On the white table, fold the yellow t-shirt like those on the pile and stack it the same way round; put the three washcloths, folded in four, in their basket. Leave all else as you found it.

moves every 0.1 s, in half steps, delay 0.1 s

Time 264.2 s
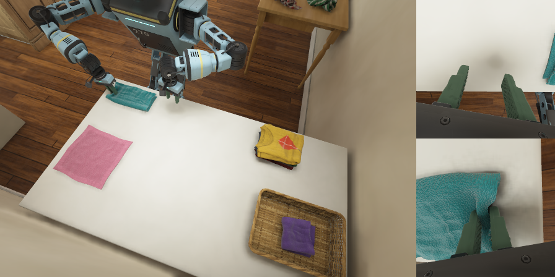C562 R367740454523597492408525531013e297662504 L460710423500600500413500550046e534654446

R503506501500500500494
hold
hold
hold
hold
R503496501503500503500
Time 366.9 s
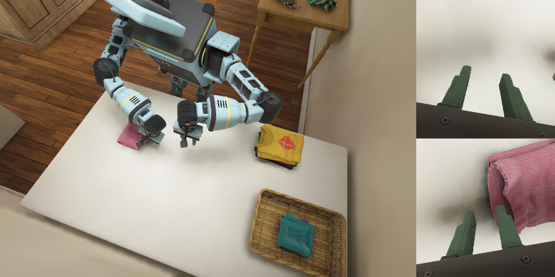C562 R430733373468594513413466535028e393660418 L485700358500600500406500533040e560652373

R506468500497500490500e481472503
R506464500497500490500e480474504
R503466500495500491500e475482505
R501472502496500493500e478486505
R498474504498500491500e478484505
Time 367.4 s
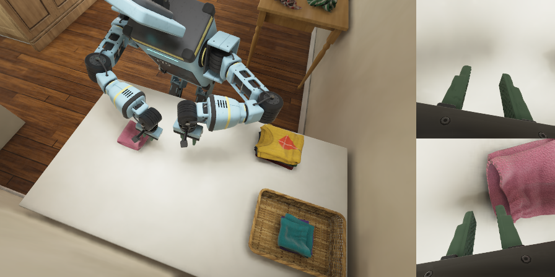C562 R431725373476597509410474536028e389655419 L485700358500600499406500533040e560652373

R494476505498500491500
R490476506498500494500
R488478508498500494500
R485480507498500494500
R484482509498500494500
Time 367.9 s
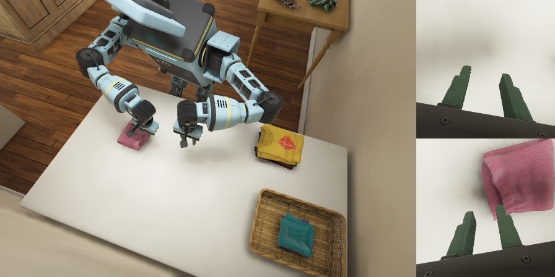C562 R429718375483598506408482536028e380651421 L485700358500600500406500533040e560652373

R482484510498500494500
R482486510499500496500
R484486509499500496500
R485488507499500496500
R490494503
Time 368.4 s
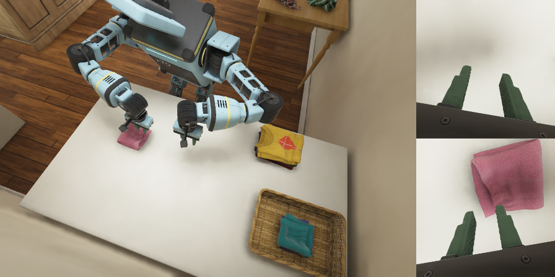C562 R425714377488599504408487536028e373649424 L485700358500600500406500533040e560652373

hold
R500500500
hold
R497500503 L498500501
R482496507 L484500506
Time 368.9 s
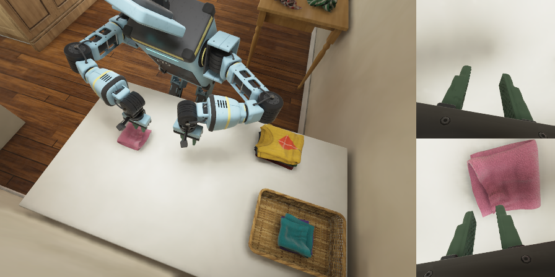C562 R423713378489599504408488537028e371649425 L485700358500600499406500533040e560652373

R469492513500500497500 L469500510
R460490518499498496500 L461502513500500497500e466488482
R456490519497498497503 L458502512
R454488521e452490530 L456502514
R454488523500500497500e454490532 L455504515500500500503
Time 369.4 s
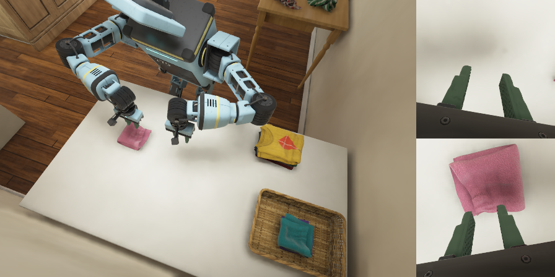C562 R414710382491600503407491536031e362648430 L476701361501600500406502533040e553650370

R453488525500500497500e453492535 L452504515499500498500
R448488526499498496500e452492539 L451504516
R445490528499498496500 L449508517500500497500
R444490530 L449510517
R444486530499498496500 L446506517499500498500
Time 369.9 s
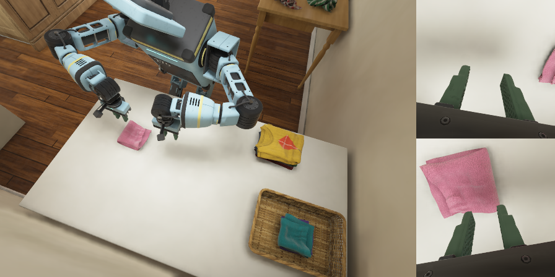C562 R399707390494600502407494535031e347646442 L461702365503600499406503533043e536649364

R444488532499498496503 L445510518
R442488534499498496500 L443510520499500498500e438492492
R442490534 L445512518499500498503
R441490535499500496500e460496561 L442512518499500498500
R442490537499500496500 L442514518
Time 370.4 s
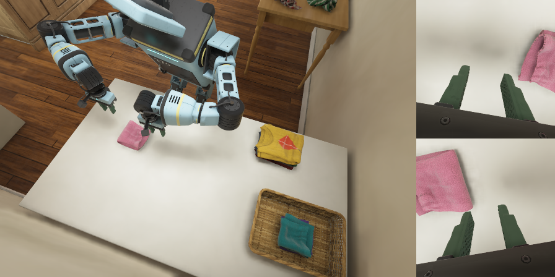C562 R384704399498600501406498534034e336647454 L447705370505600498406505533046e523648362

R440490538 L443512520500500497500
R442492539502502499503 L443514520
R442492539 L443516520499500498500
R443492538500502500500 L445516518
R444492540500504500500e479500565 L445516518499500498500
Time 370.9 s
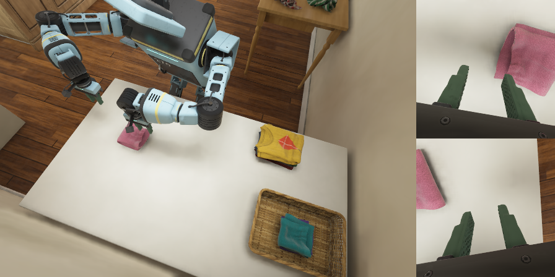C562 R367701411500600500406500535035e326648475 L430709376507600497406508533046e502651363

R444494542500504500500e482502565 L446516517
R444494542500504500500e485504565 L447518519499500498500
R446494541 L449520517500500497500
R450494540500502500500 L451520516
R451494542501504502500 L451522516499500498500
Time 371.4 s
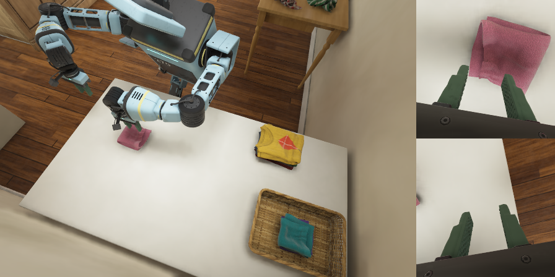C562 R353700421500600500407501537037e323649490 L417714380510600497406510533046e489653367

R453494540501504502500 L453524516497500497500e447506524
R454496539500504500503 L458524515
R456496538 L459524514
R460496537500502500500 L459524514499500498500
R462496535 L461524513
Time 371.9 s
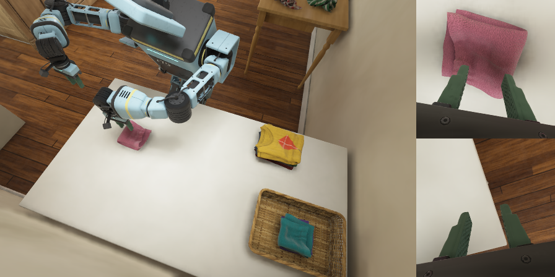C562 R341699432500600500408500540040e322651505 L405720384511599496406512533046e475656373

R463498534500502500500 L465522511499500498500
R466498531500504500500 L468522512
R471498528 L471520509
R482500516 L483512504500500500500
R494500505
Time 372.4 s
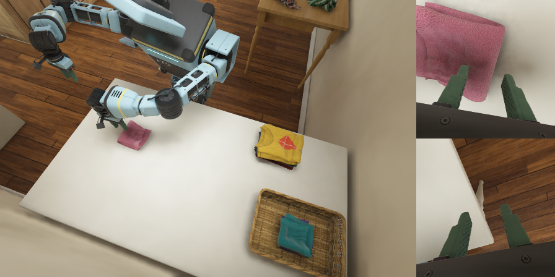C562 R331698441500600500409500542040e323654516 L396726387513599495406514532046e465661380

L500500500
hold
hold
hold
L502506499
L503514497
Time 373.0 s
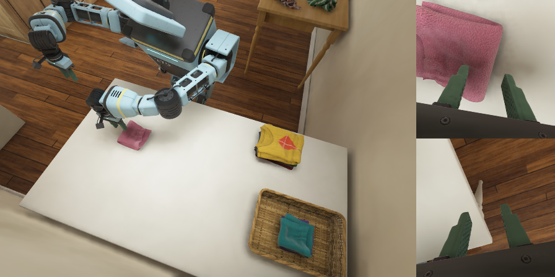C562 R331698441500600500409500542040e323654516 L396726387513599495406514532046e464661381

L504520499
L502522499
L502522499
L503524497
L503526497e498506501
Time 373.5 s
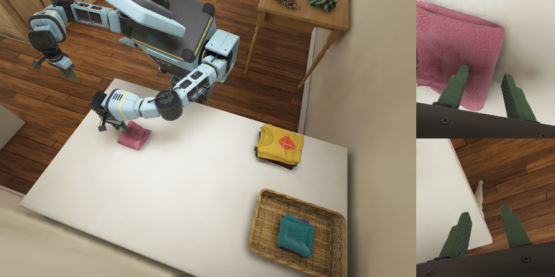C562 R331698441500600500409500542040e323654516 L397733386513599495406514533046e465665380

L502524499
L500522500
L500522500
L500518500
L500516500
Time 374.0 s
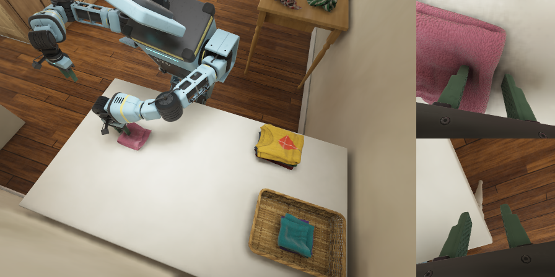C562 R332698441500600500409500542040e323654516 L397738386513599495406514533046e465667381

L500512500
hold
hold
L502506499499500498496
L504506499500500497491
L504506499500500497500
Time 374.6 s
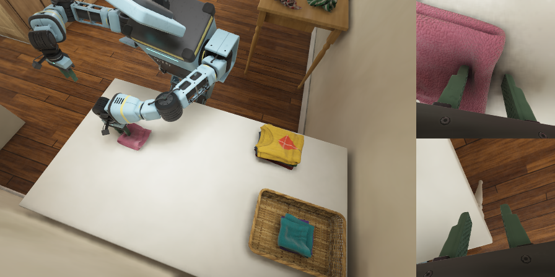C562 R332698441500600500409500542040e323654516 L397739386514599495407515532043e464668381

L504506499500500497495
L506506498499500496500
L504506499499500496495
L506506498498500494500
L506506498498500494495
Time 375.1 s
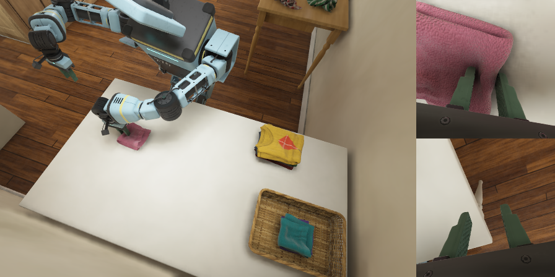C562 R332698441500600500409500542040e323654516 L398739386518598494407519532028e463668382

L507506499498500494500
L507506499496500493493
L507506496497500490500
L506506498498500489490
L504506499498500491490
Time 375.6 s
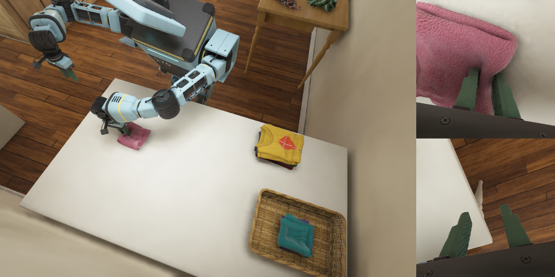C562 R332698441500600500409500542040e323654516 L400739385526596491409528531016e460668386

L504506499499500496492
L504506499500500500492
L504508499500500500493
L503508497500500500493
L503508497500500500494
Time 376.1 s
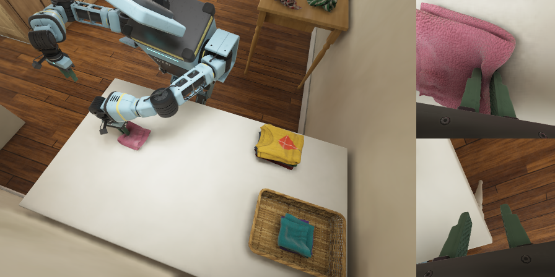C562 R332698441500600500409500542040e323654516 L400739385528595490410530532013e459668386

hold
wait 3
L509492498
L515476495
L516468494500500500494
L516462494500500500495
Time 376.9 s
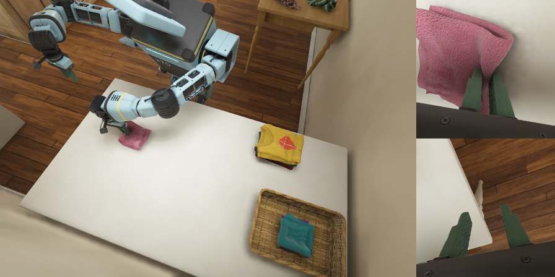C562 R332698441500600500409500542040e323654516 L402736385528595490410530532011e461666384

L516458494500500500495e517468483
L518456493
L519454492
L521454490
L522454489
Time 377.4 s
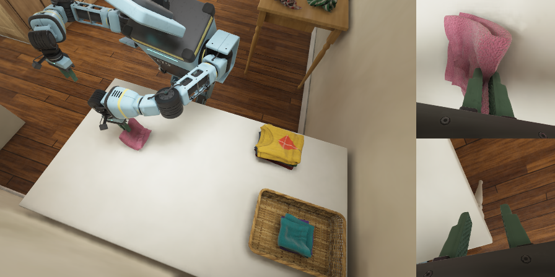C562 R332698441500600500409500542040e323654516 L407723382528596490410530532010e467657378

L524452488
L526452488
L527454485499502498500e525468486
L530452482496504498500e528466487
L531450478496506498500e531464487
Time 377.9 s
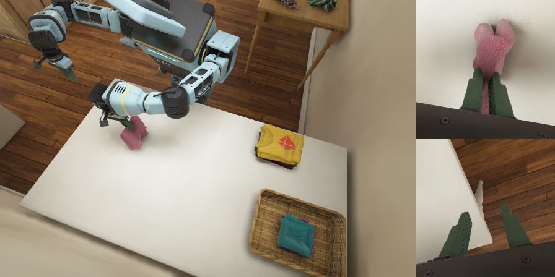C562 R332698441500600500409500542040e323654516 L413711379528595489410530532010e473651375

L533450477496506498500e535458489
Re500500500 L535448473494506500500e536444493
L536450472494508500500e539450493
L538450470494508500500e539458493
L538454468494508500500e542464493
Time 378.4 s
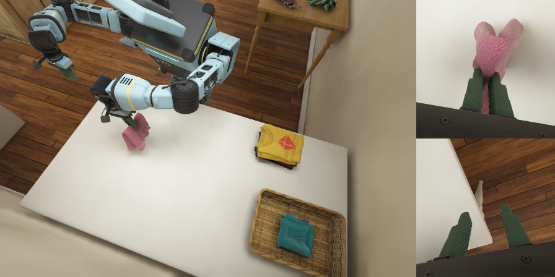C562 R331698441500600500409500542040e323654516 L423697372527595482413532536010e483639372

Re500492500 L540456466494508500500e544452499
L541464465496508498500e544458499
L541468465496506498500
L541478462497504500500
L541480462
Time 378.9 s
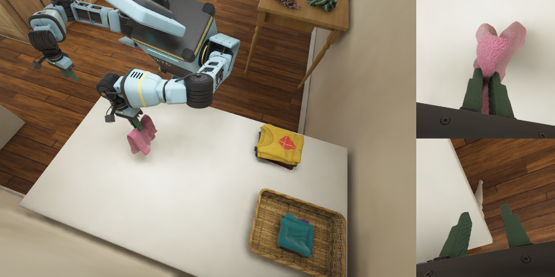C562 R332698441500600500409500542040e323653516 L434687363526594476415534540010e495629371

L543482464
L543484464
L543484461499500498500e543490498
L544484459
L544486459
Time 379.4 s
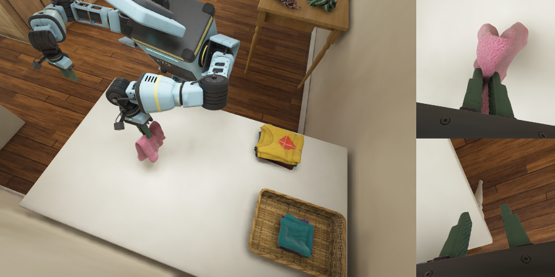C562 R332698441500600500409500542040e323654516 L447682351526593476415534541010e509627368

L543486458
L543488458
L543488458
L543490458
L542490456e537498503
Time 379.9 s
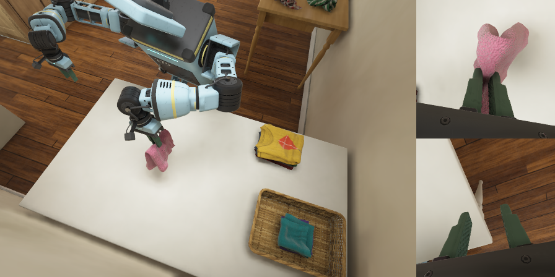C562 R332698441500600500409500542040e323654516 L458679341526593476415534541010e518628368

L542492456
L540492458
L540492458
L539494459
L539496459
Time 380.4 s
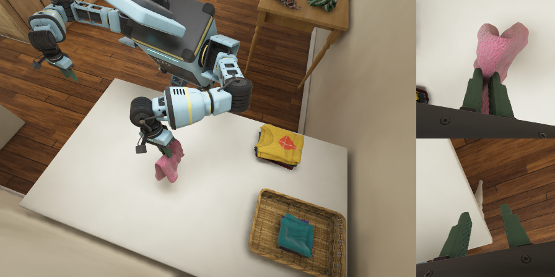C562 R332698441500600500409500542040e323654516 L469676329527593476415535540010e526629368

L537496460
L537496460e520498504
L536496462
L534496463
L531498463
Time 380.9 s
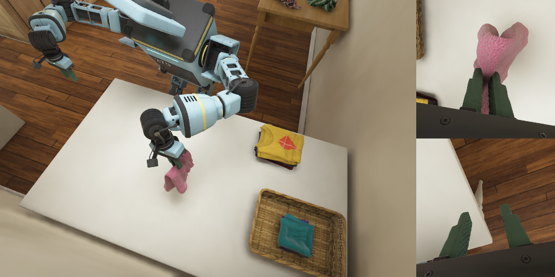C562 R332698441500600500409500542040e323654516 L479675318527593476415535541010e532629368

L530500464498502501500
L526500469
L517498483500500500500
hold
L500500500
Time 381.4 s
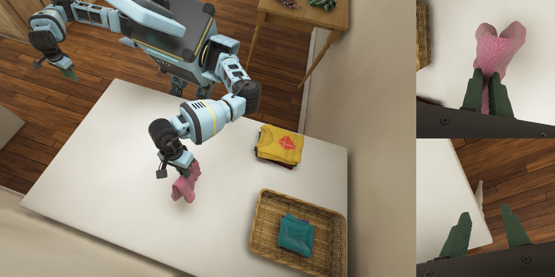C562 R332698441500600500409500542040e323654516 L486675311526593476415534541010e534631368

hold
hold
hold
E501499
E516497
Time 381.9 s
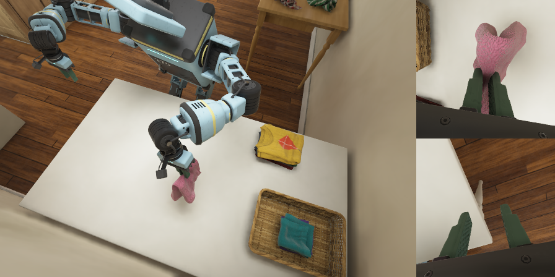C562 R332698441500600500409500542040e323654516 L486675311526593476415534541010e534631368

E544491
E578485
E607480
E624477
E622477
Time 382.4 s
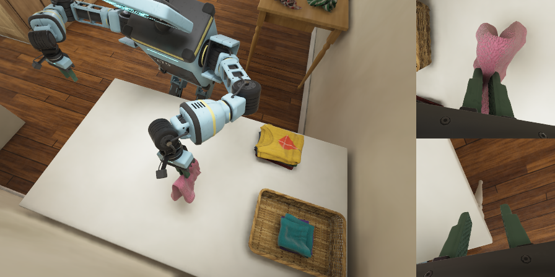C562 R332698441500600500409500542040e323654516 L486675311526593476415534541010e534631368

E604480
E571487
hold
hold
hold
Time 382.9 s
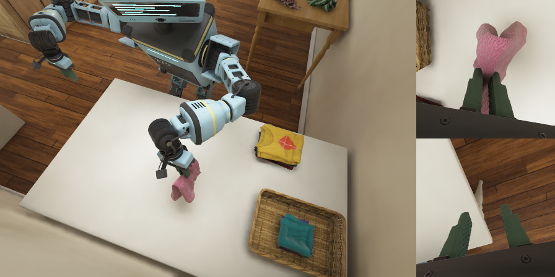C562 R332698441500600500409500542040e323654516 L486675311526593476415534541010e534631368

hold
hold
hold
hold
hold
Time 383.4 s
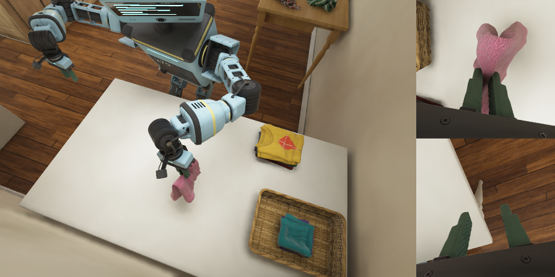C562 R332698441500600500409500542040e323654516 L486675311526593476415534541010e534631368

B500501500
B500503501
B500506501
B499510501
B499513502
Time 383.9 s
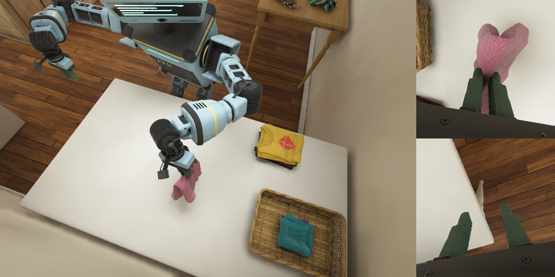C562 R334698440500600500409500542040e325654515 L488675310527593476415535541010e537631367

B499516503
B498518503
B498521503
B498523504
B498526505
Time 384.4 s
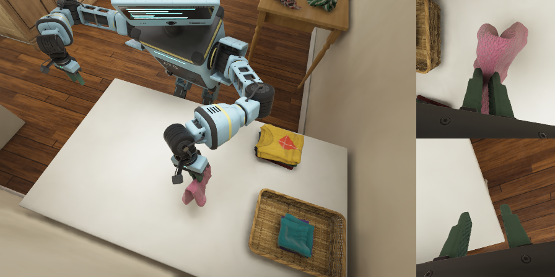C562 R343698435500600500409500541040e332654511 L499675307527593476415535540010e545631365

B498528505
B498530505
B498532505
B497534506
B497536506
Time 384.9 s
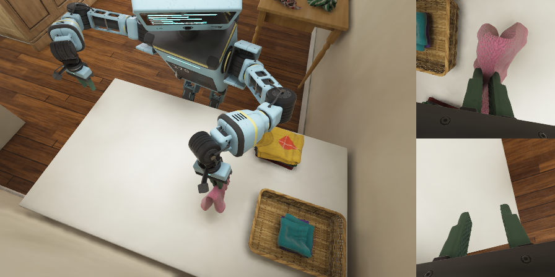C562 R359698426500600500408500539040e346654502 L518675301527593477414534538010e562631361

B497536506
B497538507
B497538507
B497539507
B497539506
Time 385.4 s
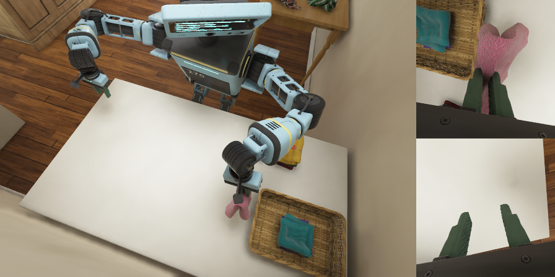C562 R382698415500600500407500537040e369654490 L544675295528593477413534536010e589631355

B497539506
B497539507
B497539507
B497538506
B497536506
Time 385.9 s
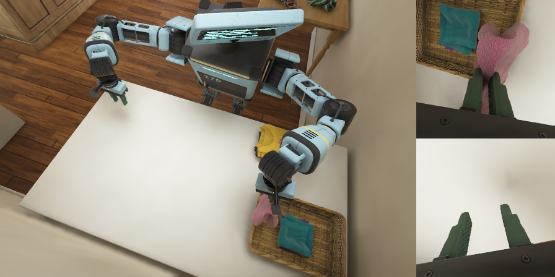C562 R402698406500600500406500535040e385654481 L567675289528593478412534534010e608631351

B497535506
B497534506
B498532506
B498531505
B498528505
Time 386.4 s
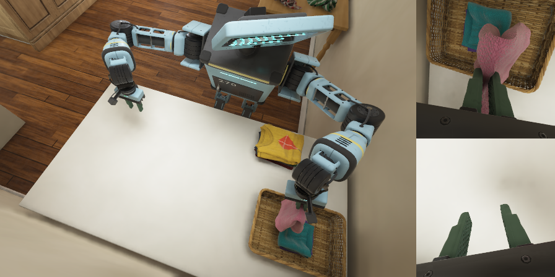C562 R421698398500600500405500533040e403654472 L589675285529593479412534532010e629631347

B498526504
B498524504
B498522504
B498519504
B499516503
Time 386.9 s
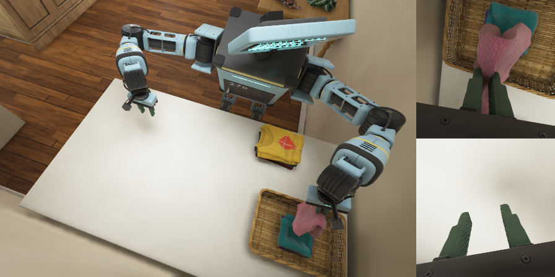C562 R435698392500600500405500531040e416654466 L604675282529593479411534531010e644631344

B499513502
B499509501
B500506501
B500504501
hold
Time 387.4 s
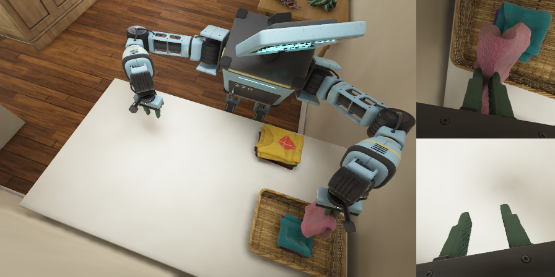C562 R441698390500600500405500530040e422654463 L611675280529593479411534530010e651631343

hold
hold
hold
hold
hold
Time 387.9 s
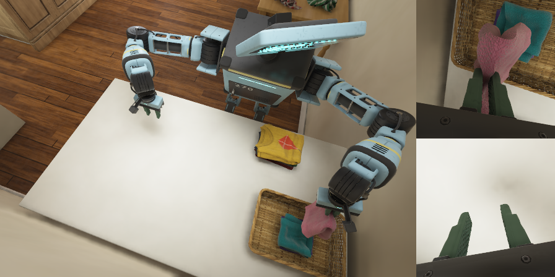C562 R441698389500600500405500530040e423654463 L611675280529593479411534530010e652631343

hold
hold
E492501
E472505
E451509
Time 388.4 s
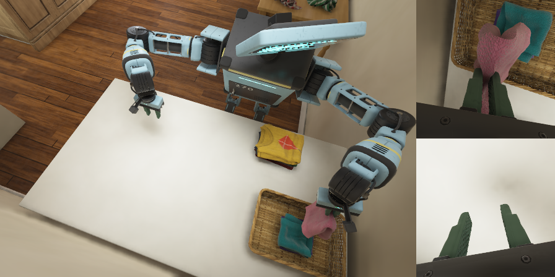C562 R441698389500600500405500530040e423654463 L611675280529593479411534530010e652631343

E442511
E455509
hold
hold
hold
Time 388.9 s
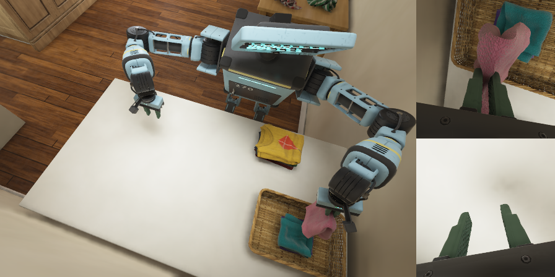C562 R441698389500600500405500530040e423654463 L611675280529593479411534530010e652631343

hold
hold
hold
hold
hold
